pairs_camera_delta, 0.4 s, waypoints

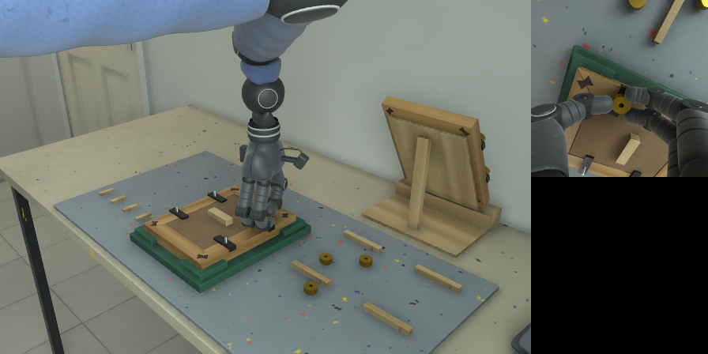R 1 86 1073, 2 90 44, -43 41 -80, 14, tips 0 -19 158, 15 16 160, -15 17 160. Base. Camera 614, -1 -90 -44

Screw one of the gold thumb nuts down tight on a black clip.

position x=+0 y=+2 z=-1 rotation rx=+0.7 ry=+41.2 rz=+20.6 grip=-13 thumb thumb_x=+0 thumb_y=+5 thumb_z=-2 index index_x=+0 index_y=-3 index_z=-1 middle middle_x=+0 middle_y=-4 middle_z=-1 | base forward=+0 left=+0 turn_left=+0.0
